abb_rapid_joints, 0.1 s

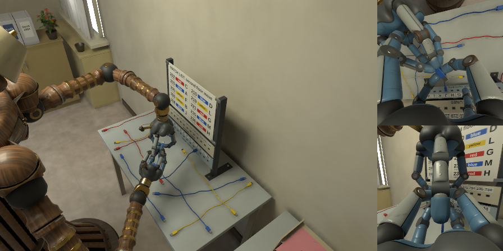R joints 68 49 -122 117 77 27 95, 633 18 1027, 66 69 31, 66 -34 -67, 2, tips 0 -9 177, 10 0 178, 0 13 178, -12 -1 178. L joints 31 91 -90 100 97 -87 25, 651 35 1030, -8 -9 -99, -72 70 0, 13, tips 0 17 163, 116 0 177, -2 -16 163, -116 0 177. Torso joints 329. Base. Camera 365 -934 2049, 31 69 -65, 92 -40 2
T_ROB_R: MoveAbsJ [68.1,49.4,-122.2,117.4,77.3,27.2,95.1], vmax, fine, tool0;
T_ROB_R: g_MoveTo 2.0;
T_ROB_R: Set_thumb [0.0,-9.1,177.2];
T_ROB_R: Set_index [10.5,-0.2,178.1];
T_ROB_R: Set_middle [0.5,12.6,178.3];
T_ROB_R: Set_ring [-12.1,-0.8,177.8];
T_ROB_L: MoveAbsJ [30.6,90.8,-89.9,100.2,96.8,-86.7,25.3], vmax, fine, tool0;
T_ROB_L: g_MoveTo 13.4;
T_ROB_L: Set_thumb [0.0,17.0,163.2];
T_ROB_L: Set_index [115.8,-0.2,177.3];
T_ROB_L: Set_middle [-2.1,-16.0,162.7];
T_ROB_L: Set_ring [-116.0,0.2,176.8];
Set_torso [329.1];
Set_base [0.0,0.0,0.0];

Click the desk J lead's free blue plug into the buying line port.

T_ROB_R: MoveAbsJ [68.1,49.3,-122.1,117.5,77.4,27.1,95.0], vmax, fine, tool0;
T_ROB_R: g_MoveTo 0.0;
T_ROB_R: Set_thumb [0.0,-1.1,172.2];
T_ROB_R: Set_index [-4.5,-0.2,169.1];
T_ROB_R: Set_middle [0.5,-2.4,169.3];
T_ROB_R: Set_ring [1.9,0.2,169.8];
T_ROB_L: MoveAbsJ [30.5,91.6,-88.8,99.6,98.0,-87.9,25.0], vmax, fine, tool0;
T_ROB_L: g_MoveTo 19.9;
T_ROB_L: Set_thumb [0.0,21.0,162.2];
T_ROB_L: Set_middle [-1.0,-20.0,161.7];
T_ROB_L: Set_ring [-115.6,0.2,177.0];
Set_base [0.1,0.0,0.0];
